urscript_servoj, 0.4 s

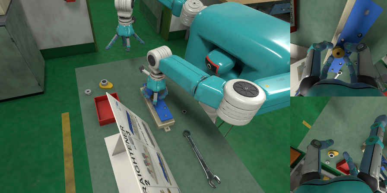R joints 79 97 -69 125 104 -85 -30, 361 -383 162, 0 -1 -100, 24 97 -1, 37, tips 0 -25 123, 94 0 111, 0 25 123, -94 0 110. L joints 96 10 -78 81 -88 84 -36, 390 -86 80, -1 0 -100, -58 -81 1, 41, tips 0 27 123, 27 0 123, 0 -27 123, -27 0 123. Torso joints 381. Base. Camera 724 286 640, -40 -53 -75, -83 56 5
servoj([1.3807, 1.6864, -1.2067, 2.1735, 1.8078, -1.4922, -0.5279]) # right
rq_move(180) # right
set_thumb([0.000, -0.025, 0.123]) # right
set_index([0.094, 0.000, 0.111]) # right
set_middle([0.000, 0.025, 0.123]) # right
set_ring([-0.094, 0.000, 0.110]) # right
servoj([1.6726, 0.1787, -1.3628, 1.4090, -1.5376, 1.4739, -0.6367]) # left
rq_move(173) # left
set_thumb([0.000, 0.027, 0.123]) # left
set_index([0.027, 0.000, 0.123]) # left
set_middle([0.000, -0.027, 0.123]) # left
set_ring([-0.027, 0.000, 0.123]) # left
set_torso([0.381])
set_base([0.000, 0.000, 0.0000])

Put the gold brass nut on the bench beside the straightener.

set_index([0.097, 0.000, 0.107]) # right
set_middle([0.000, 0.026, 0.123]) # right
set_ring([-0.096, 0.000, 0.108]) # right
servoj([1.6681, 0.1816, -1.3575, 1.4176, -1.5456, 1.4744, -1.5143]) # left
rq_move(172) # left
set_index([0.026, 0.000, 0.123]) # left
set_middle([0.000, -0.028, 0.123]) # left
set_ring([-0.026, 0.000, 0.123]) # left
set_base([0.000, 0.000, 0.0002])
